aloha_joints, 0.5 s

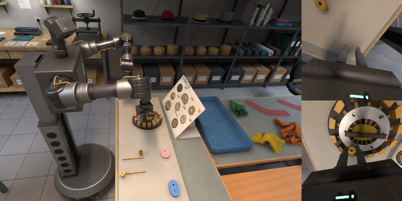R joints 102 13 -121 100 -60 6 -110, 511 -126 76, 1 0 -100, 96 26 1, 24. L joints 103 14 -118 120 -62 -1 -66, 419 120 85, 0 0 -100, -98 -20 0, 24. Torso joints 746. Base. Camera 328 -964 904, 20 77 -61, 98 -20 7
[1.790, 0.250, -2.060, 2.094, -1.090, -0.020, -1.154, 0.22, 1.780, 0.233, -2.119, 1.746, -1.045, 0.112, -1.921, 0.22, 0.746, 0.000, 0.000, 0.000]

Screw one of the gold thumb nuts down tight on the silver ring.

[1.792, 0.249, -2.058, 2.094, -1.091, -0.018, -1.153, 0.22, 1.695, 0.272, -1.971, 1.726, -1.194, 0.059, -0.750, 0.15, 0.746, 0.000, 0.000, 0.000]
